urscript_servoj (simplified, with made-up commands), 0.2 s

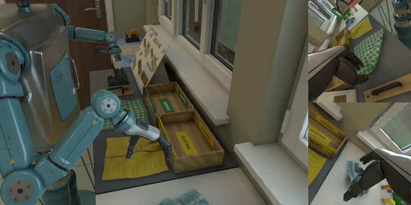R joints 15 30 -14 133 19 -97 30, 425 -239 189, 0 0 -100, 100 0 0, 96, tips 15 -12 123, 21 106 124, 4 106 125. L joints -43 58 35 111 98 -67 -73, 264 430 119, -1 2 -100, -43 90 3, 25, tips 15 -27 124, 21 -67 125, 4 -67 125. Torso joints 330. Base. Camera 447 -845 735, 0 86 -51, 100 -2 -2
right: servoj([0.2607, 0.5236, -0.2406, 2.3296, 0.3233, -1.6851, 0.5206])
right: rq_move(0)
right: set_thumb([0.015, -0.012, 0.123])
right: set_index([0.021, 0.106, 0.124])
right: set_middle([0.004, 0.106, 0.125])
left: servoj([-0.7498, 1.0062, 0.6059, 1.9316, 1.7139, -1.1744, -1.2804])
left: rq_move(188)
left: set_thumb([0.015, -0.027, 0.124])
left: set_index([0.021, -0.067, 0.125])
left: set_middle([0.004, -0.067, 0.125])
set_torso([0.330])
set_base([0.000, 0.000, 0.0000])

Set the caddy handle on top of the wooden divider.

right: servoj([0.2611, 0.5235, -0.2414, 2.3295, 0.3224, -1.6857, 0.5207])
left: servoj([-0.7445, 0.9973, 0.6043, 1.7755, 1.7936, -1.2911, -1.5771])
left: rq_move(187)
left: set_thumb([0.016, -0.027, 0.124])
